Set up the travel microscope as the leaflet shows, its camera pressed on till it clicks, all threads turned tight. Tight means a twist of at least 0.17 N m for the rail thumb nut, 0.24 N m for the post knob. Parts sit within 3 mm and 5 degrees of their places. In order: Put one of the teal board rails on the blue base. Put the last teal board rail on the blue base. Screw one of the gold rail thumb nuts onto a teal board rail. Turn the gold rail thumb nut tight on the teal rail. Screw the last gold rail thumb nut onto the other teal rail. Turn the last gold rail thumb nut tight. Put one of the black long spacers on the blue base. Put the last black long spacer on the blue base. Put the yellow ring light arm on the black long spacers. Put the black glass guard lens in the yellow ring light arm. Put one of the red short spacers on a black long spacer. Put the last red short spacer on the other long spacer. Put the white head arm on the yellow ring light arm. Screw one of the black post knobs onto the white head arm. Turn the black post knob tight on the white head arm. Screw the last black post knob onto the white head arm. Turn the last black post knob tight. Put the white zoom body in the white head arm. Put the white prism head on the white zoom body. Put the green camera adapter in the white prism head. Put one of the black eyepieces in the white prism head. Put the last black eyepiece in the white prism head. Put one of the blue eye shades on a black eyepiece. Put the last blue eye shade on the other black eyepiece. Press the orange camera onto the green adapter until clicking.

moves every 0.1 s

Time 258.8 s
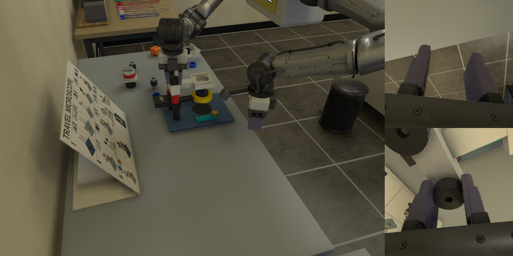C539 R485627472500600500600500498031e502605548 L549635423500600500519500598043e615554390

R500501500500505500500
hold
hold
R500501500500499500510
hold
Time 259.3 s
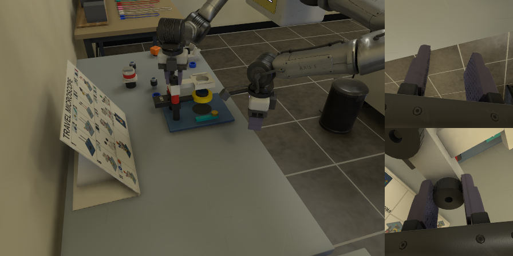C539 R485627472500600500600500493031e504607547 L549635423500600500519500598043e615554390

hold
hold
hold
hold
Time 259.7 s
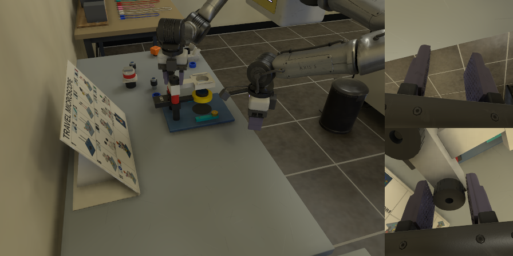C539 R485627472500600500600500493041e504607547 L549635423500600500519500598043e615554390

R500499500500492500500
R500499500500472500500
R500500499500454500500e483487507
R500500499500446500500e469473513
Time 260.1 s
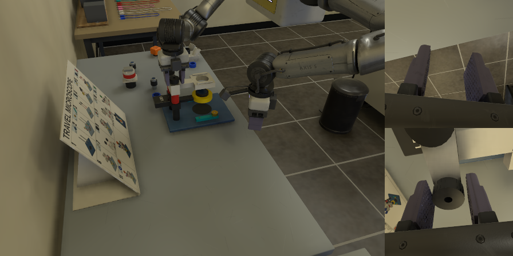C539 R485627472499600500592501538041e500604549 L549635423500600500519500598043e615554390

R499500500500446499500e465465514
R499499502500447499500
R500500501500446499500e485481505
R501500500500446500500
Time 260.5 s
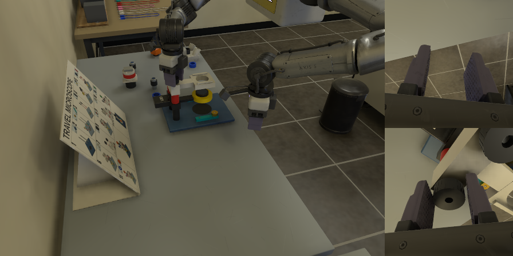C539 R485627472500600500539500592041e490593553 L549635423500600500519500598043e615554390

R499500500500446500500
R500499500500446500500
R500500500500446500500
R501500500500446500500e492486501
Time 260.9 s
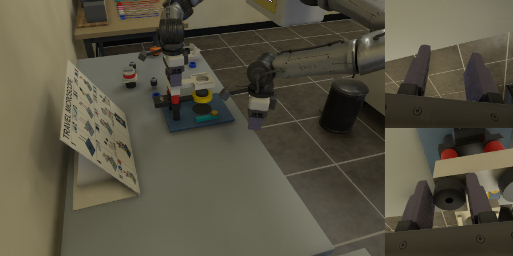C539 R485627472500600500462500593041e486588554 L549635423500600500519500598043e615554390

R500500500501446500500
R499499500501446500500
R500500500500446499500
R500500500500446499500
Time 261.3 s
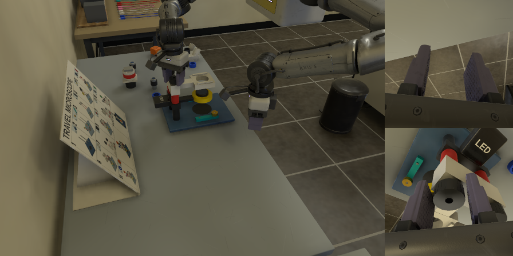C539 R485627472500600500408500539041e484583554 L549635423500600500519500598043e615554390

R500500500500446500500
R500500500500445500500e495487499
R500500500500445500500
R500500500500446500500
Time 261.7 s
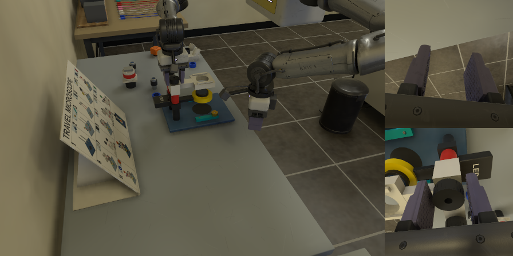C539 R485627472500600500408500462041e482578554 L549635423500600500519500598043e615554390

R500500500500446500500e499497499
R500500500500446500500
R500500500500446500500
R500499500500446500500
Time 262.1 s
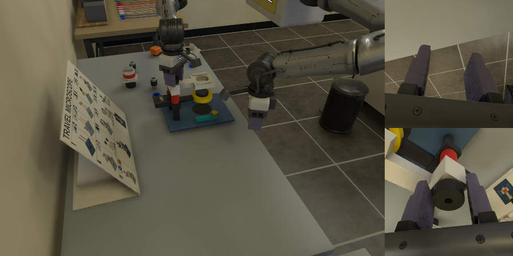C539 R485627472500600500461500408041e481576554 L549635423500600500519500598043e615554390

R500499500500446500500
R500500500500446500500
R500500500500446500500
R500500500500446500500e498490498
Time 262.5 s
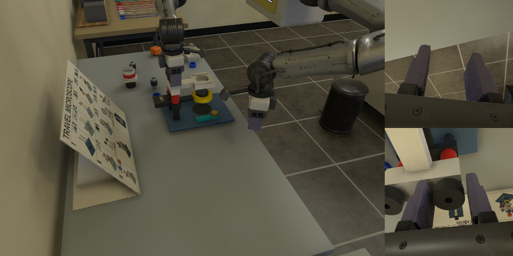C539 R485627472500600500538500407041e481574553 L549635423500600500519500598043e615554390

R500500499500454500500
R500500500500474500500
hold
R500500500500499500500
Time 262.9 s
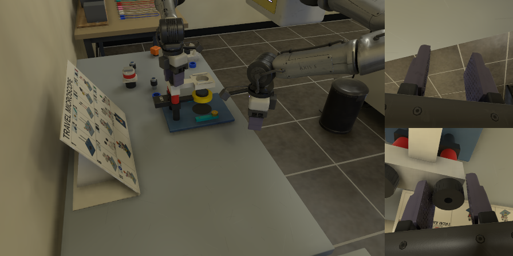C539 R485627472500600500566500425041e480571553 L549635423500600500519500598043e615554390

hold
hold
R500500500500500500487
hold
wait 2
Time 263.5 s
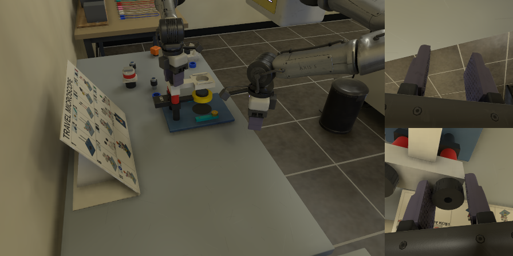C539 R485627472500600500566500425034e480571553 L549635423500600500519500598043e615554390

hold
hold
R500500500500509500500
R500500500500530500500
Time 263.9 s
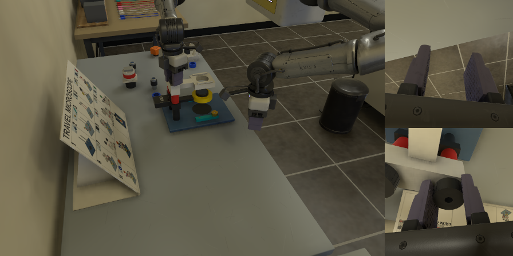C539 R485627472500600500563500422031e480572553 L549635423500600500519500598043e615554390

R500500500500548500500
R500500500500556500500
R501500500500557500500e502507499
R501500499500557500500
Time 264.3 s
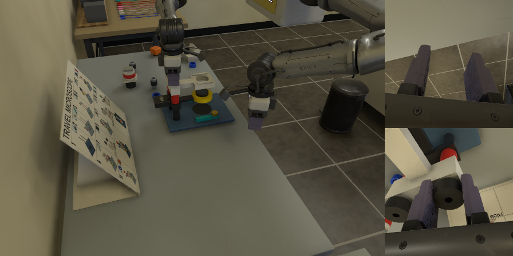C539 R485627472500600500493500400031e481575554 L549635423500600500519500598043e615554390

R501500499500557500500
R501500499500557500500
R500500499500557500500e502507500
R500500499500557500500
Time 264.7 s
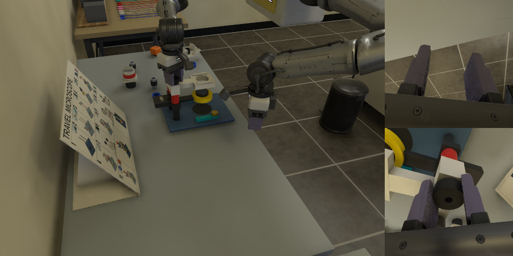C539 R485627472500600500422500438031e482578554 L549635423500600500519500598043e615554390

R500500499500557500500
R500500499500557500500
R500500498500557500500
R500500498500557500500e505509499
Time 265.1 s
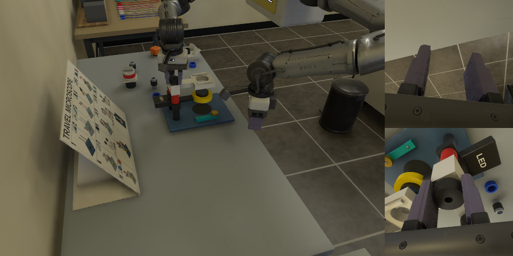C539 R485627472500600500401500515031e484583554 L549635423500600500519500598043e615554390

R500500498500557501500
R499500499500557501500
R499500499500557500500
R499500499500557500500
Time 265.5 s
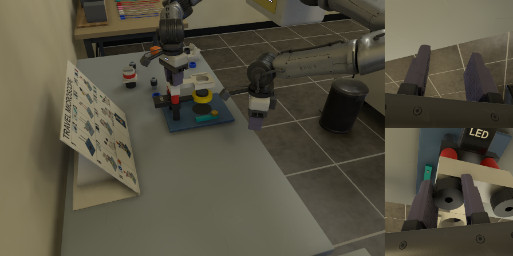C539 R485627472500600501444500583031e486588554 L549635423500600500519500598043e615554390

R499500499500557500500e507512498
R499500499500557501500
R499500499500557501500
R499500499500557500500e504505499
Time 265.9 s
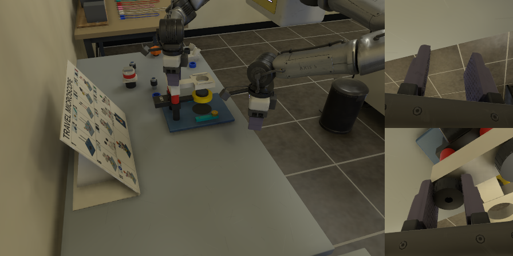C539 R485627472500600501522499597031e490593553 L549635423500600500519500598043e615554390

R499500499500557500500e502502500
R499500500500557501500
R499500500500557501500
R499500500500557500500e511514497
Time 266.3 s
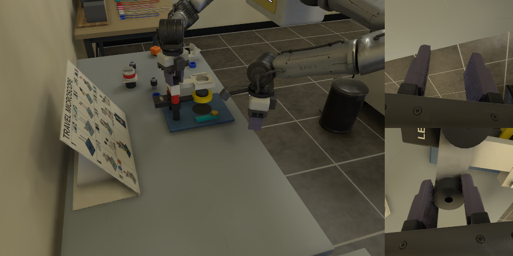C539 R485627472500600501587500550031e492596552 L549635423500600500519500598043e615554390

R500500500500549500500
R500500500500528500500
hold
hold
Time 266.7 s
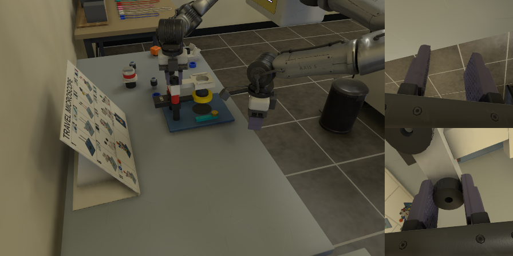C539 R485627472500600500600500506031e495600551 L549635423500600500519500598043e615554390

R500500500500499500510
hold
hold
hold
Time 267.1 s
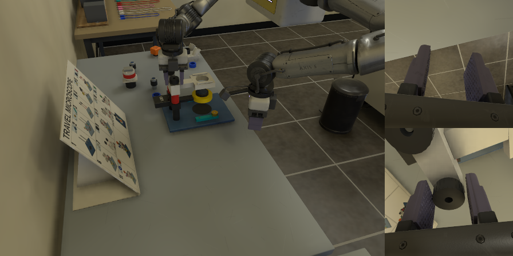C539 R485627472500600500600500507041e495600551 L549635423500600500519500598043e615554390

R500500500500499500500
R500500500500483500500
R500500500500462500500
R499500500500449500500
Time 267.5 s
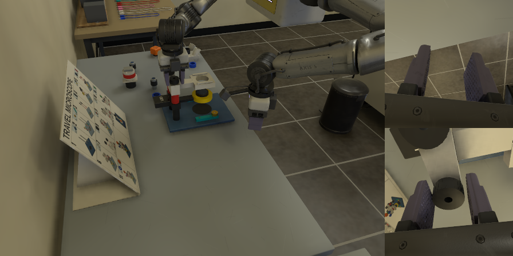C539 R485627472500600501595500532041e494598551 L549635423500600500519500598043e615554390

R500500500500446500500
R500500500500446500500
R500500500500446499500
R500500500500446499500e489484505
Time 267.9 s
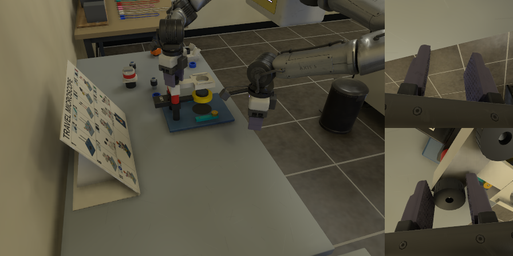C539 R485627472500600500544500590041e490593552 L549635423500600500519500598043e615554390

R500500500500446500500
R500500500500446500500
R500500500500446499500
R500499500500446499500
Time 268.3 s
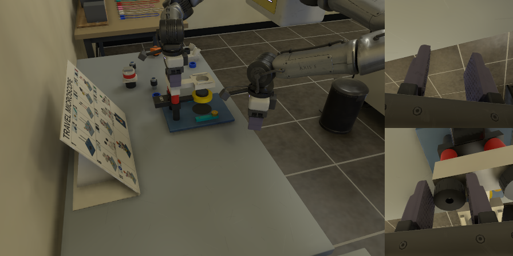C539 R485627472500600500468500595041e486587553 L549635423500600500519500598043e615554390

R500500500500446500500
R500500500500445500500
R500500500500445500500e494486501
R500500500500446500500
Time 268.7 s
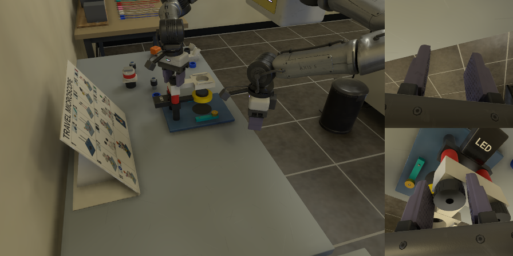C539 R485627472500600500415500552041e484583554 L549635423500600500519500598043e615554390

R499499500500446500500
R500500500500446500500
R500500500500446500500
R500500500500446500500
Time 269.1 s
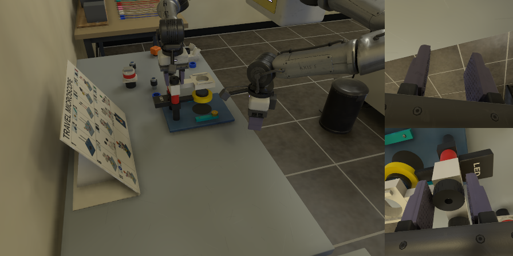C539 R485627472500600500405500468041e482579554 L549635423500600500519500598043e615554390

R500499500500446500500
R500500500500446500500e496488499
R500500500501446500500
R500499500500446500500
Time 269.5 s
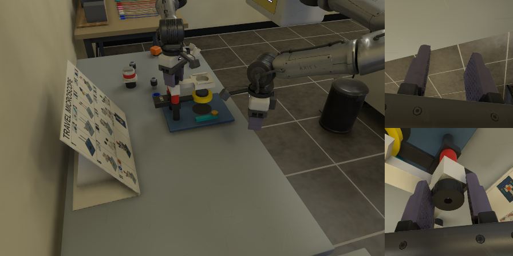C539 R485627472500600500456500410041e481574553 L549635423500600500519500598043e615554390

R501499499500446499500
R500500500500446500500
R500500500500446500500
R500500500500445500500
